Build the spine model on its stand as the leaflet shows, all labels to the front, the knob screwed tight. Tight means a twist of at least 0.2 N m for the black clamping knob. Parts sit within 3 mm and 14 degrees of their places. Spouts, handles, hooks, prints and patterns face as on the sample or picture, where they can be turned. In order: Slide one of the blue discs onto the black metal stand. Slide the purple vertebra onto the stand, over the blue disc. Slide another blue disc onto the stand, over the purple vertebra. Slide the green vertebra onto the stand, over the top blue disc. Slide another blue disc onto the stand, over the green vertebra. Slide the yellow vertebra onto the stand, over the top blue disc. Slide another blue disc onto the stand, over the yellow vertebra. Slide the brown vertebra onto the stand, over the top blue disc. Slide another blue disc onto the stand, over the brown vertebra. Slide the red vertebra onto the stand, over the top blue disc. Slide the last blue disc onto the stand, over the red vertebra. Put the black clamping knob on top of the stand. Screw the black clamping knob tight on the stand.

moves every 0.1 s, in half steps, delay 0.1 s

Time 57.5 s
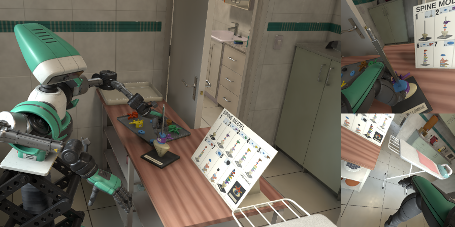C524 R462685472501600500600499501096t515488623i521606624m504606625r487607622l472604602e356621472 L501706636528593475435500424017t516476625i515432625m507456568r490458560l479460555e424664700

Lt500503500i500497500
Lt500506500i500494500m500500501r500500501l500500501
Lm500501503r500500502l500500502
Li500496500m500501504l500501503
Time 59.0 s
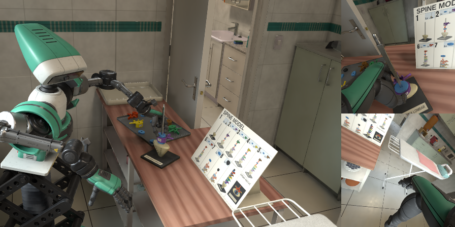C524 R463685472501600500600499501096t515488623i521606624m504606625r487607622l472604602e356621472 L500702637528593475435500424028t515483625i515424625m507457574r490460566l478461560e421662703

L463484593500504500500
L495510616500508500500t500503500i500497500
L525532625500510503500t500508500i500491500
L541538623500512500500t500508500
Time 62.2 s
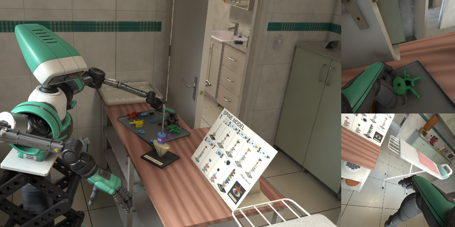C524 R463685472501600500600499501096t515488623i521606624m504606625r487607622l472604602e355621472 L517735714522593470420499440030t515484624i515423625m507457571r490460563l479461556e405666710

L498448497500488500500t501482497i501518497m500500497l501499498
L491440492500474500500m500500497r500500497l501499498
L478444482500458500500m500500497l500500498
L466456476500446500500m500500497r500499497l500500498
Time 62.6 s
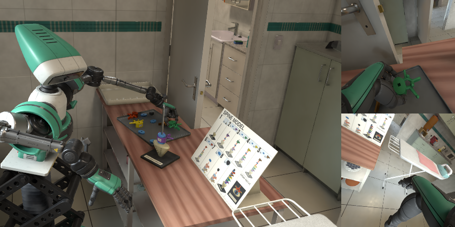C524 R463685472501600500600499501096t515488623i521606624m504606625r487607622l472604602e355621472 L516726714524593472425499433029t515484624i515423625m507457567r490460560l479460554e403663711

L457474468500440500500
L452488464500440500500m500499498l500499498
L449498461501440502500
L449500461501440502500r499499499
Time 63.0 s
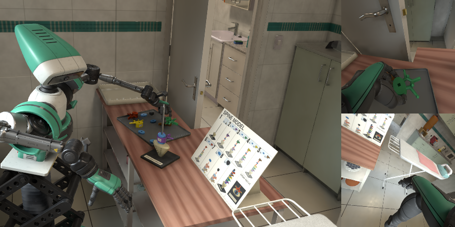C524 R462685472501600500600499501096t515488623i521606624m504606625r487607622l472604602e355621472 L508720709534593483457500410029t515484624i515423625m507456564r490459557l479459552e399662712

L449504458501440502500
L449506458501440502500
L452512459500440503500e540512486
L455520462500442503500e542512485
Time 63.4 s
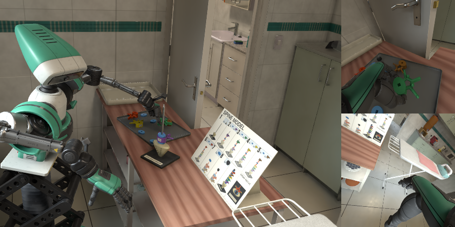C524 R463685472501600500600499501096t515488623i521606624m504606625r487607622l472604602e355621472 L497720701538592502504500400030t515484624i515423625m507455563r490458556l478459551e405664710

L460526468500452503500e539512485
L466534473500464503500
L478532482498480501500
L483532488
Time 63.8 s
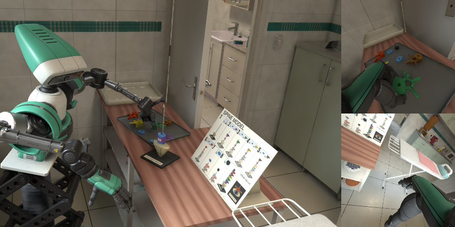C524 R463685472501600500600499501096t515488623i521606624m504606625r487607622l472604602e356621472 L490725696536592512532500405030t515484624i515423625m507455563r490458556l478459551e410666708

L489532493
L495532497
L500530500
L500526500t501486498i502514498r500499499
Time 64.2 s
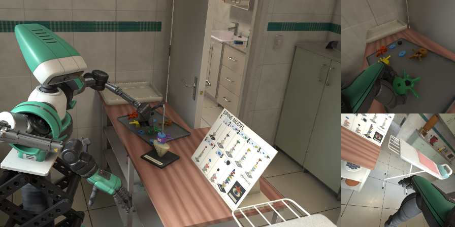C524 R462685472501600500600499501096t515488623i521606624m504606625r487607622l472604602e355621472 L488731694535593513535500406030t515484624i515423625m507455563r490458556l478459551e411668707

L500514500t500495500i500505500r500499500
Lt500501500i500499500r500501500
Lt500501500i500499500r500501500
Lt500502500i500498500
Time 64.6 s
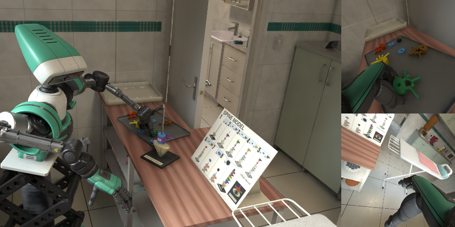C524 R463685472501600500600499501096t515488623i521606624m504606625r487607622l472604602e355621472 L488735694535593513535500406032t515485625i514422626m507455563r490458556l478459551e411669707

Lt500502500i500498500
L500500500t500505500i500495500m500500502r500500502l500501501
Lt500505500i500494500m500501505r500501504l501502503
Lm500500506l500501505
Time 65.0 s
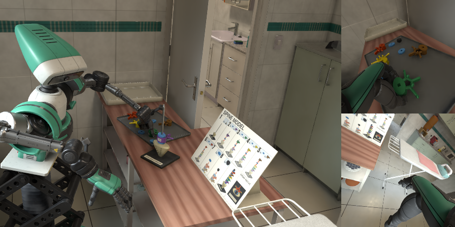C524 R463685472501600500600499501096t515488623i521606624m504606625r487607622l472604602e355621472 L488735694535593513535500406036t515488625i515419626m507456564r490459557l478459551e411669707

Lm500500506r500501506l500501503
Lm500500505l500500502
Lm500501504r500500504l501500502
Lr500500502
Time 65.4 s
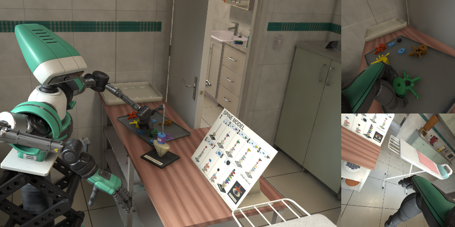C524 R463685472501600500600499501096t515488623i521606624m504606625r487607622l472604602e355621472 L488735694535593513535500406042t515492625i514415626m507456572r490460563l478461556e411669707

Lr500500502l500500502
Ll500500502
L500496500
L500482500l500500501
L500468500500502500500
